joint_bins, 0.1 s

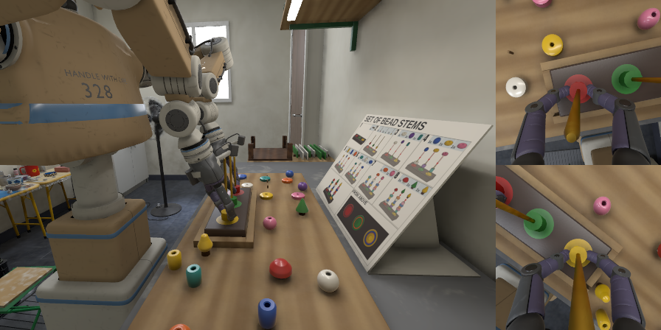R joints 101 14 -123 114 -48 -21 -121, 381 -96 63, 29 21 -94, 57 -82 0, 21, tips 0 -20 145, 0 18 146. L joints 102 -1 -122 109 -59 -20 -82, 381 76 63, 35 -5 -93, -17 -99 -1, 21, tips 0 19 146, 0 -18 146. Torso joints 511. Base. Camera 465 -577 300, -6 97 -25, 100 6 -2

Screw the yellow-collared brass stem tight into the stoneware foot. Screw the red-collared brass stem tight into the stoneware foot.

125 112 132 119 107 131 183 12 128 128 128 128 128 128 130 141 121 130 150 135 71 12 128 128 128 128 128 128 128 128 128 128
